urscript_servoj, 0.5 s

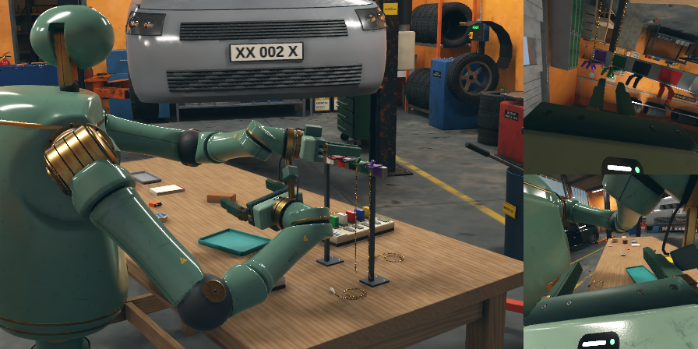R joints 39 34 -33 98 -69 87 -110, 415 -70 227, -29 95 10, 95 27 17, 110. L joints 80 2 -74 85 19 -77 94, 649 -104 308, 95 -28 -14, 28 96 -1, 20. Torso joints 333. Base. Camera -12 -1381 595, 32 92 -23, 94 -33 -2
servoj([0.6755, 0.5928, -0.5703, 1.7042, -1.2055, 1.5227, -1.9232]) # right
rq_move(0) # right
servoj([1.4045, 0.0382, -1.2910, 1.4841, 0.3294, -1.3389, 1.6320]) # left
rq_move(208) # left
set_torso([0.333])
set_base([0.000, 0.000, 0.0000])

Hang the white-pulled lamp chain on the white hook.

servoj([0.6752, 0.5923, -0.5710, 1.7029, -1.2059, 1.5232, -1.9246]) # right
servoj([1.4026, 0.2246, -1.1475, 1.7678, 0.6505, -1.6229, 1.6050]) # left
set_base([0.000, 0.000, 0.0004])
